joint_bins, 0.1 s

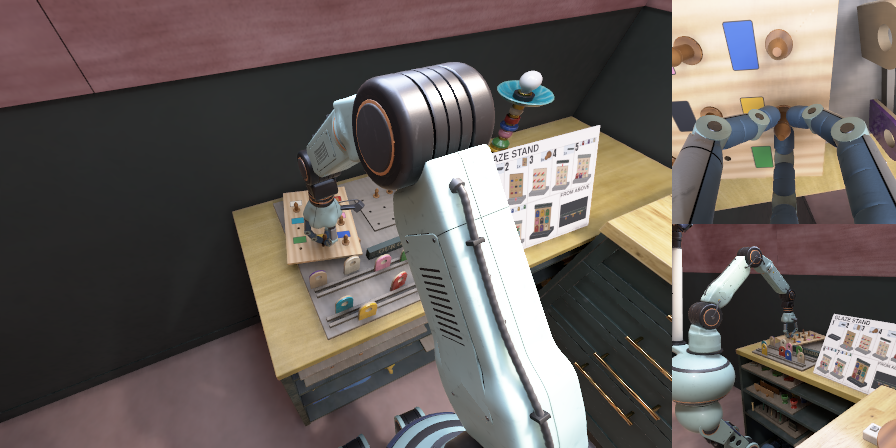R joints -2 34 94 -2 43 -129, 519 17 71, 1 -2 -100, -68 73 -2, 7, tips 0 -12 146, 10 5 147, -10 6 146. Torso joints 270. Base. Camera 45 180 697, 61 -25 -75, -38 -92 0

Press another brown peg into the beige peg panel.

128 129 127 128 128 128 0 128 128 128 128 128 128 128 128 128 128 128 128 128
